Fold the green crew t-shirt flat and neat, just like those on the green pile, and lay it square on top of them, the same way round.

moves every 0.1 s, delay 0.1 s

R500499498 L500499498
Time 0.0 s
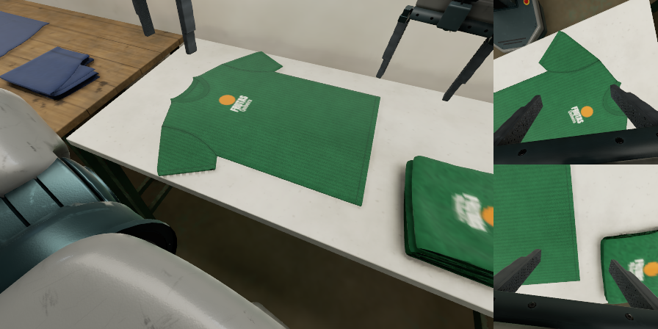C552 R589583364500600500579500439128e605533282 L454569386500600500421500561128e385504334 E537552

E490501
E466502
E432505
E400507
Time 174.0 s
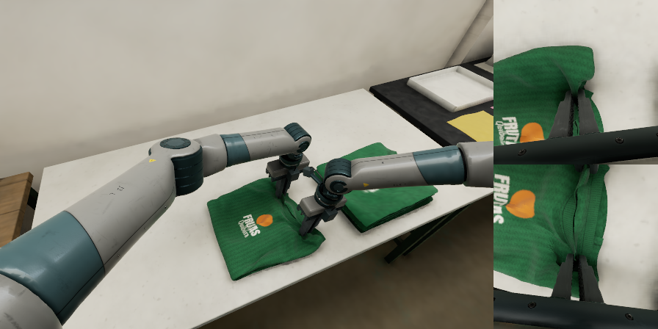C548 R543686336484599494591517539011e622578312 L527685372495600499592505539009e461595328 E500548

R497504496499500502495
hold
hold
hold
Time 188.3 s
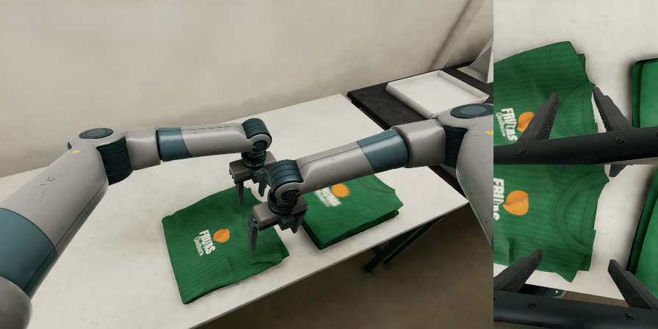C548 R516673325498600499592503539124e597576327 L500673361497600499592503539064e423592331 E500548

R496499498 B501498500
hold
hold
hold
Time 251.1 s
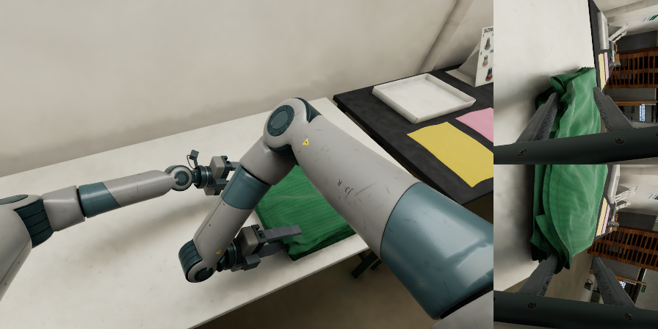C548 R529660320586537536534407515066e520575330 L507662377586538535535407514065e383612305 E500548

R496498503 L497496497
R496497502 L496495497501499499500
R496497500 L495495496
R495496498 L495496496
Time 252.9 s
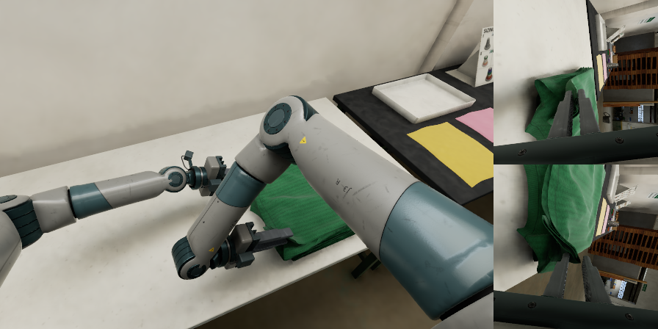C548 R526659321586537535535407514004e519574329 L504660376586536536534407514004e380611304 E500548

hold
L501498498500500500500
L501498498
hold
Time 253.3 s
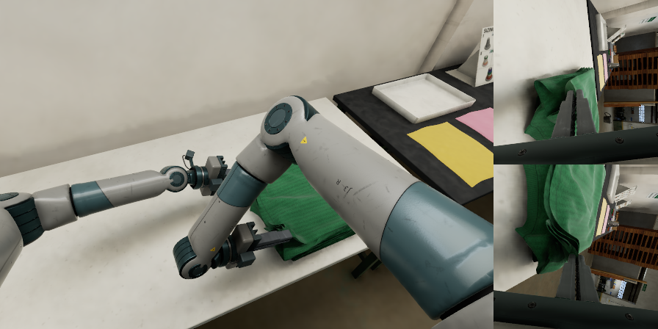C548 R526659321586537535535407514003e519574329 L504660376586537536534407514004e380610304 E500548

hold
hold
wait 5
R502496499499501502500 L503493499499501502500
R504492499498501504500 L504487499498501504500
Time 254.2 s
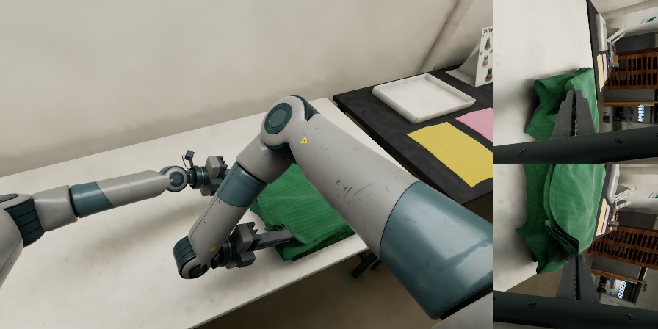C548 R526659321586537535535407514003e520574329 L504660376586537536534407514004e381610304 E500548

R507486500497501507500 L506480500497501507500e500460526
R509481500496500508500 L507477500497501509500e502465523
R510477500496500510500 L509475501496501512500e506476518
R510474500495501512500 L510473501495500513500e509479517
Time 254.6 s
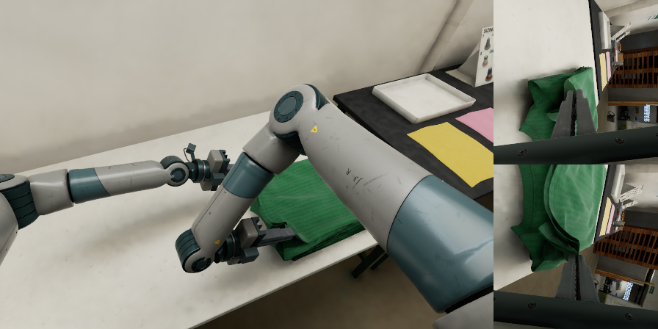C548 R528654321583545534542411517003e526566333 L506654376583544533541410516004e381599311 E500548

R511472500495501514500e537457512 L511471502494499514500
R512472501494501515500e538448509 L511472503494499515500
R513474502494500515500e541446507 L512473502494500516500
R513475502493500516500e547451504 L512474503494500517500
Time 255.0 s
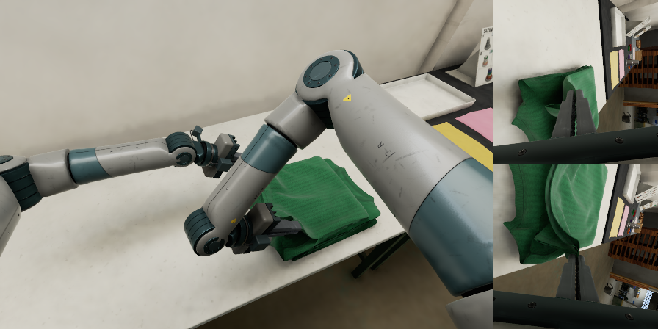C548 R531646322575559530555419522003e538551336 L509646377575558530554419522004e385591318 E500548

R513475502493500517500 L512475503493500518500
R513476501493501518500 L513476503493500519500
R514477502492501518500 L513477503492500519500
R514478502492500519500e581478493 L514478503492500520500
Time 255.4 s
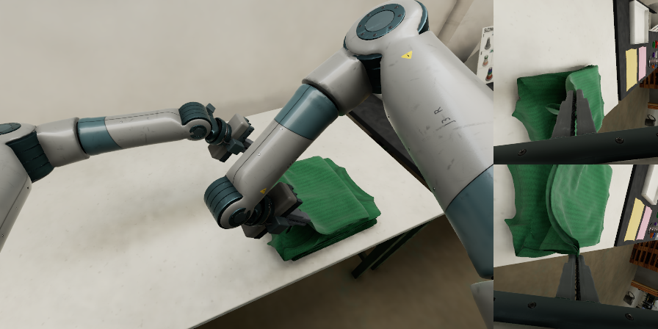C548 R535638323562574525569433527003e557537336 L513638379563574525568432527004e395578327 E500548

R514479503492500519500e583484488 L513479503492500520500
R514481502493500520500 L513480503492500520500
R513484502494500517500 L512483502493500518500
R510487502495500514500 L510486501495500515500
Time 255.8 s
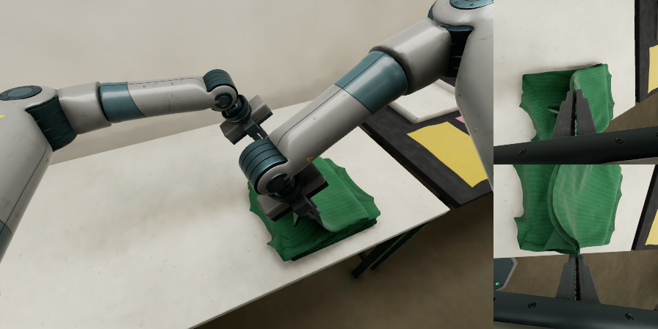C548 R539631324544588518582452533003e583532331 L517632380545587518581452533004e410565334 E500548

R506491501496500510500 L506490500497500510500
L502495500498500506500
hold
L499499499
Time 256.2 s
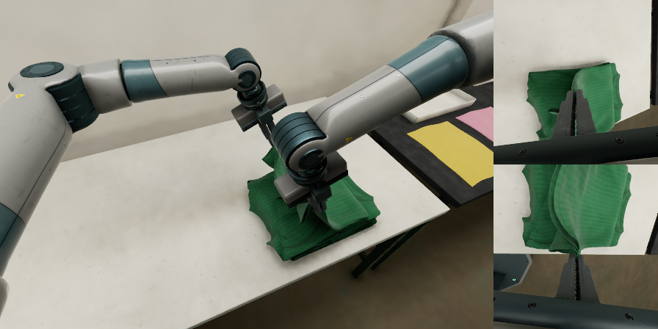C548 R541629324534593514586463534003e593531328 L518629381535593514586463534004e417561337 E500548

hold
hold
hold
hold
L499499498
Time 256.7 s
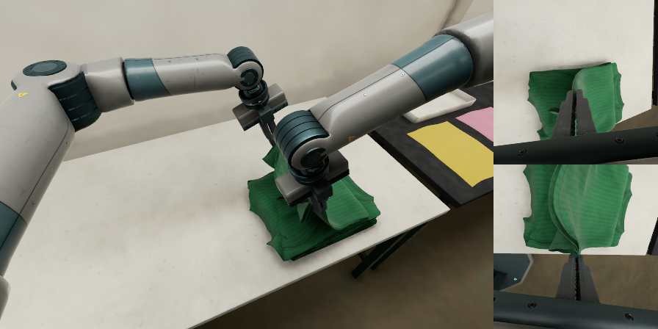C548 R541629324534593514586463534003e593531328 L519629381534593514586463534004e418561336 E500548

L498499498
hold
hold
L499499499
hold
